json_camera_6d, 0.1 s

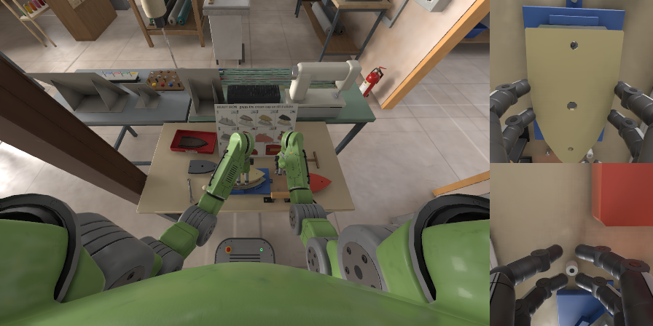R 195 37 889, 0 50 87, 3 87 -50, 12, tips 18 -16 145, 18 12 144, -18 11 144, -18 -12 144. L -11 55 812, 0 50 87, -3 -87 50, 88, tips 19 53 147, 18 -51 147, -18 -49 147, -18 50 147. Base. Head 0 60. Camera 826, 0 -50 -87
{"right": {"position": [0.195, 0.037, 0.889], "rotation": [1.000, -0.022, 0.018, 0.028, 0.866, -0.499], "gripper": 0.012, "thumb": [0.018, -0.016, 0.145], "index": [0.018, 0.012, 0.144], "middle": [-0.018, 0.011, 0.144], "ring": [-0.018, -0.012, 0.144]}, "left": {"position": [-0.011, 0.055, 0.812], "rotation": [-1.000, 0.024, -0.010, -0.025, -0.868, 0.496], "gripper": 0.088, "thumb": [0.019, 0.053, 0.147], "index": [0.018, -0.051, 0.147], "middle": [-0.018, -0.049, 0.147], "ring": [-0.018, 0.050, 0.147]}, "base": [0.000, 0.000, 0.000], "head": [0.001, 1.049]}

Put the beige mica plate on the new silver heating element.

{"right": {"position": [0.194, 0.037, 0.888], "rotation": [1.000, -0.023, 0.015, 0.028, 0.868, -0.496], "gripper": 0.025, "thumb": [0.018, -0.021, 0.147], "index": [0.018, 0.021, 0.146], "middle": [-0.018, 0.021, 0.146], "ring": [-0.018, -0.021, 0.146]}, "left": {"position": [-0.011, 0.054, 0.810], "rotation": [-1.000, 0.026, -0.005, -0.025, -0.868, 0.497], "gripper": 0.073, "thumb": [0.019, 0.042, 0.147], "index": [0.018, -0.035, 0.147], "middle": [-0.018, -0.033, 0.146], "ring": [-0.018, 0.032, 0.147]}, "base": [0.000, 0.000, 0.000], "head": [0.001, 1.047]}
